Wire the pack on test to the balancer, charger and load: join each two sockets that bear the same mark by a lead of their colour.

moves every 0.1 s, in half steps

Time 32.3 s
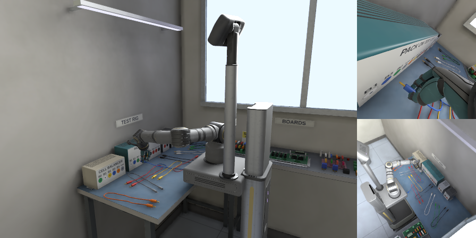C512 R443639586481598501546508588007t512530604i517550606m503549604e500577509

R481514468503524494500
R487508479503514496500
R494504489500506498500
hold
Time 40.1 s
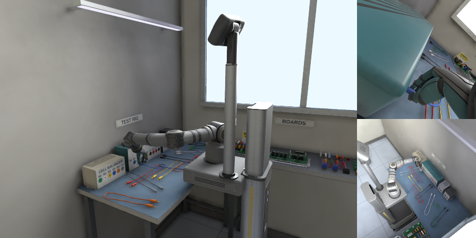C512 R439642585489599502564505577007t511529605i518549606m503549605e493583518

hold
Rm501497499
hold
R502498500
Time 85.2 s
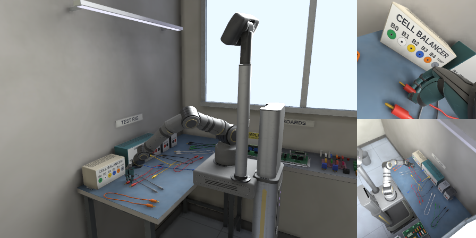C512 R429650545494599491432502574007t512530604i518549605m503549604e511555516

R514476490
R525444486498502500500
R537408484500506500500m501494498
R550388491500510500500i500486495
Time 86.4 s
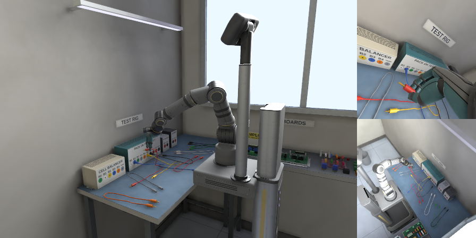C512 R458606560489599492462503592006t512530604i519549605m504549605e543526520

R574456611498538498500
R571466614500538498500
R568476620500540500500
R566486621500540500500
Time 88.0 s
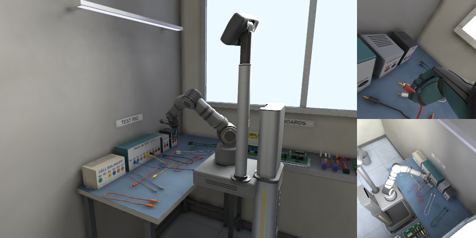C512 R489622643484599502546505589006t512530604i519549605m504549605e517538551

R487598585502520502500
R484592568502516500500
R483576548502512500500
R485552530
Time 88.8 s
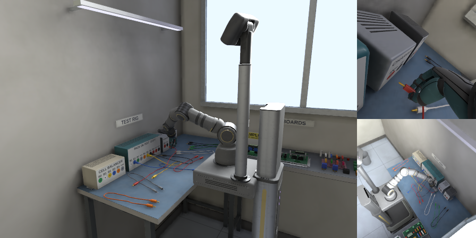C512 R485640656484599504554506584006t512530604i519549605m504549605e507557566

hold
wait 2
R493498505500506498500
R488500508499510496500
R482500511497514493500
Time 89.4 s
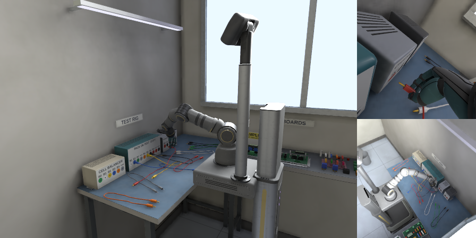C512 R484640656485599504557505582006t512530604i519549605m504549605e507559566

R481500513497514495500
R482500511
R484500509498504498500
R486500508
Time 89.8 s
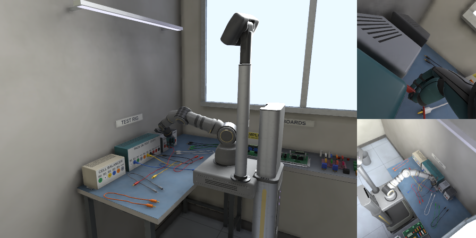C512 R481640658488599503562505579006t512530604i519549605m504549605e506564569

R486500508
R486500508
R488498508
hold
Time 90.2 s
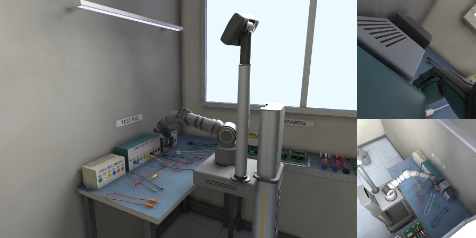C512 R479640660488599503562505578006t512530604i519549605m504549605e506566571

hold
hold
R491498503t504523490i498484493m500492496
R487498506t505526488i498482492m500490496
R484498507t505527487
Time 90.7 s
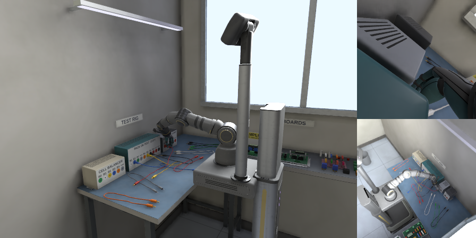C512 R478640660488599503562505578006t511530604i517549605m504549605e506567572

R484500507
R484498507m500490495
R482498507
R482498507
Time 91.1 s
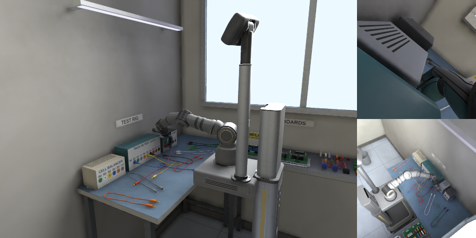C512 R477640661489599503562505578006t510531604i516549605m502549605e506569573

R481498505t506527487i501481491
hold
R487500502
R490500500
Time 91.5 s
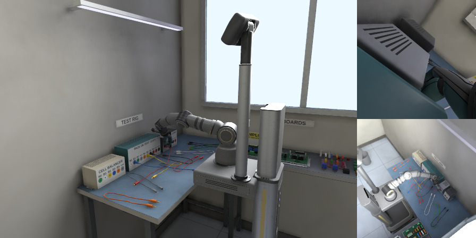C512 R475640661489599503562505578006t509531604i513549605m502549605e507570574

R494500501
R500500500
R504502499
R509502497
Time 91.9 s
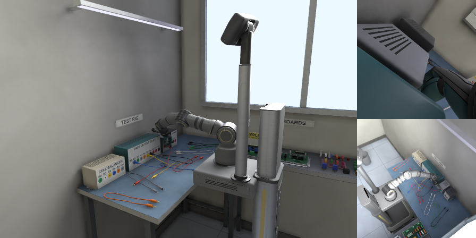C512 R476640661488599503562505579006t510530604i513549605m502548605e506569574

R509500497
R509500497t506525489i503482493m502491496
Rt506528487i503481492m502490496
hold
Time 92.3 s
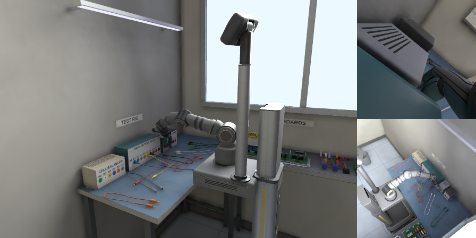C512 R476640661488599503561505579006t512530604i515549605m504548605e506568573

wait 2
R504500501t504528487m500490495
R504498501t503520491i501486494m500494496
R506496499t502505498i501497498m499502499
R509492497t501494500i501506500m499507500
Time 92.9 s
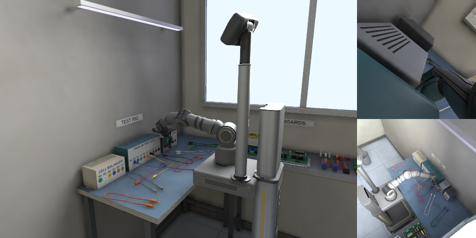C512 R476640661488599503562505579008t513529604i517550605m504549605e506568573

R515482495t500493500i501507500m499508500
R522470490500498500500t500493500i501507500
R538464478498490502500t500496500i501503500m500503500
R554468469498482502500t500499500
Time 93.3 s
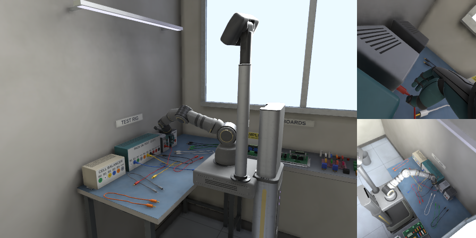C512 R481635658487599502559506580021t513522604i518556605m504556605e507562570

R559476466496480499500i500499500
R548484472498484500500
R529490483
hold
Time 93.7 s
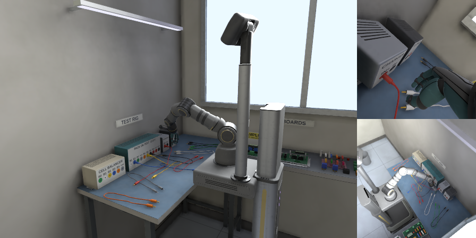C512 R489633653487599500552507585021t513523604i518555605m504556605e510551564

hold
hold
R505490497498508500500
R512482490500520500500t500504499i500498499m500499499
R524476482500534498500t500501500i499500500m500499500
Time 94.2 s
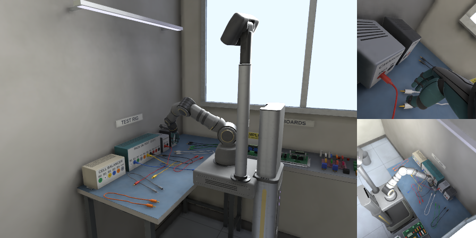C512 R490631653487599500555507583020t513523604i518555605m504556605e510550563

R533478473500548498500t500505499i500497500m500499500
R538484468500554498500t501510498i500494499m500497500
R541490465500558498500t502515495i500490497m500495498
R541494465500558498500t500496501i500503500m500501500
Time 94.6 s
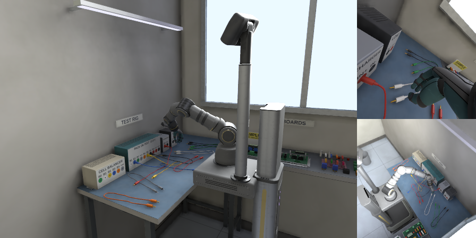C512 R496628648489599505578506563006t514532602i518549604m504553604e508551559

R543494465500558498500m500502501
R543496465500558498500i500507502
R543500465500558498500
R541502465500558498500
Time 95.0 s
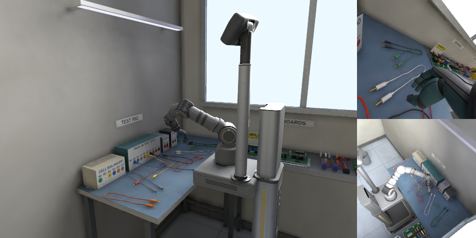C512 R504627641492599509595505531018t513524604i518555605m504555605e507552557

R540504467498558498500
R540504467498558498500
R542506467498558498500
R540508467500556498500
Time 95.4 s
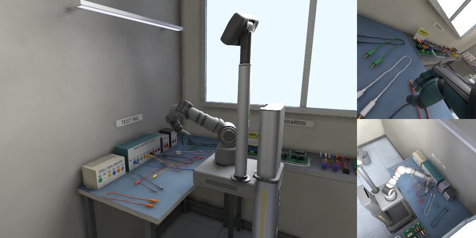C512 R511628635496599511600504496019t513524604i518555605m504555605e506554558

R540512467500556498500
R538514468498556500500
R538518470498558500500
R535522472498556500500
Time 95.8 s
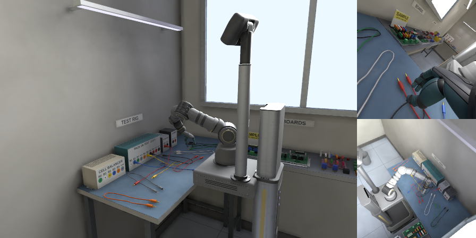C512 R518631629501599511592504462019t513524604i518555605m504555605e506555560

R533528475498554498500
R524528482498544498500
R516526489498532500500
R507520493500520500500
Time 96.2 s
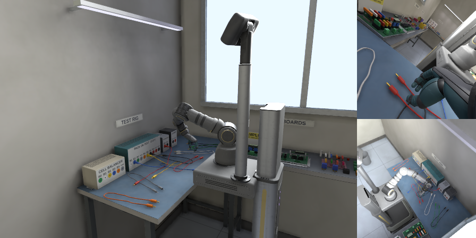C512 R523635626505599510578502438019t513524604i518555605m504555605e506558564

R505516497500512500500
R500510500500508500500
hold
hold
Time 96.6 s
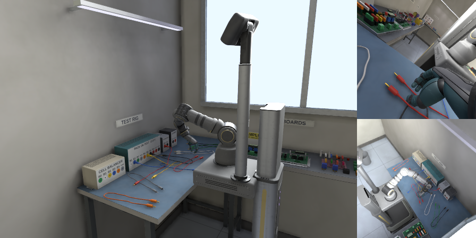C512 R523638625505599509574502433019t513524604i518555605m504555605e506559565

hold
R508512510
R515526519500502500500
R519542528500506500500
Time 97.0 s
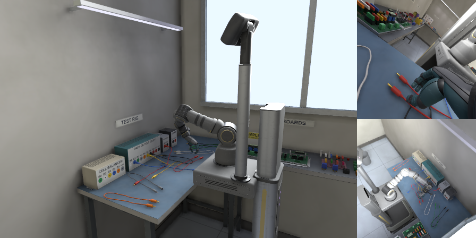C512 R524640626505599509574502432019t513524604i518555605m504555605e506560567

R517546527
R513544521500504500500
R508538512
R504532503
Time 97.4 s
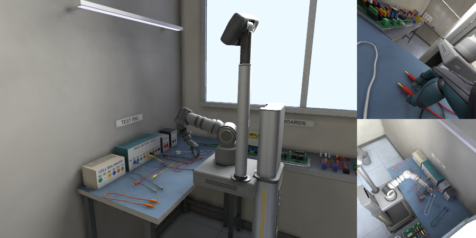C512 R527648630506599509572502430019t513524604i518555605m504555605e507566572

R500528500
R500518500
hold
Rm500501501
hold
Rm500502502
Rt500503500i500498500m500500502
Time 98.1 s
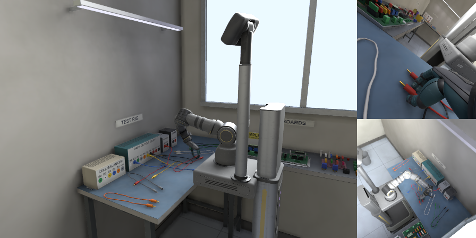C512 R527650630506599509572502431018t513524604i518555605m504554604e507567573

Rt500505500i500496500m500498501
Ri500495500m500497501
Rt500504500i500495500
Rt500504500i500495500m500497501
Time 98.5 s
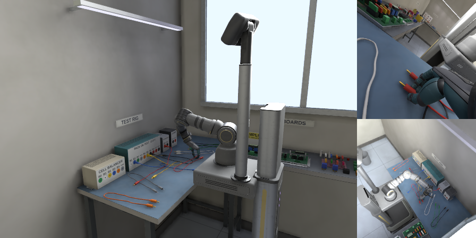C512 R527650630506599509572502431012t513528605i518551606m504553604e507567573

Rt500499500i500499500m500497501
Rt500499500m500496501
hold
hold
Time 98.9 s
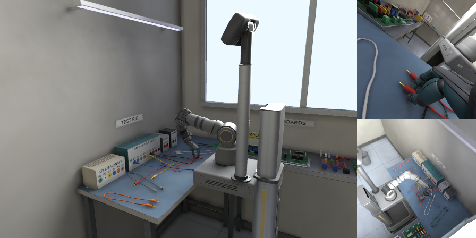C512 R527650630506599509572502431012t513527605i518551606m504551605e507567573

Rm500496501
hold
Rm500495501
Rm500495500
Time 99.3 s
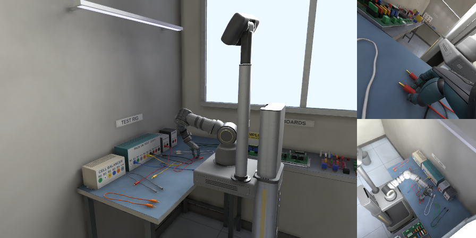C512 R527650630506599508572502431011t513527605i518551606m504549605e507567573

Rm500494500
Rm500495500
Rt500503499i500498499m499500500
Rt501511497i500493498m500498499
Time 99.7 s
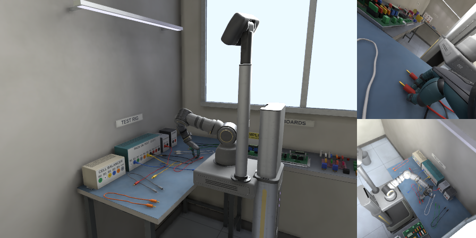C512 R527650630506599509572502431009t513527605i518550605m503548605e507567573

Rt501518494i499489496m500496498
Rt502521492i499487495m501493497
hold
hold
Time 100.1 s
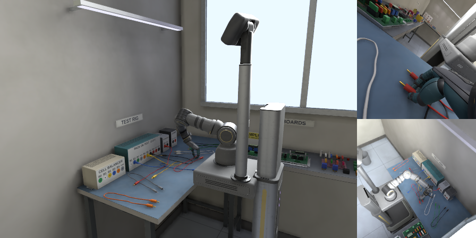C512 R527650630506599509572502431006t513530604i518549605m504548604e507567573

R497490504m500494498
R497472504i499487495e497490491
R500444502
R500426500t501513495i499490496m500495498
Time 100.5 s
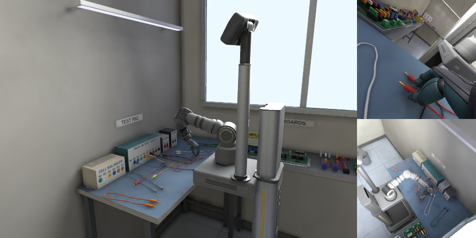C512 R527644630506599509572502431006t513530604i518549605m504548605e506566572

R500428500
R500444500
R502466500i499491497
R500484500
